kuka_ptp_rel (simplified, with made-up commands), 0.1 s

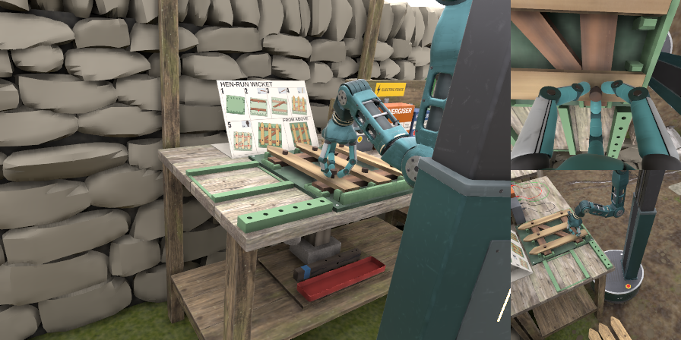R joints -22 -8 130 -17 -85 -158, 361 81 57, 0 0 -100, -100 7 0, 22, tips 0 -19 152, 16 9 152, -17 10 152. Torso joints 701. Base. Camera -528 431 388, 93 -13 -35, -11 -99 6

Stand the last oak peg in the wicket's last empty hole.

GRIP(25.3)
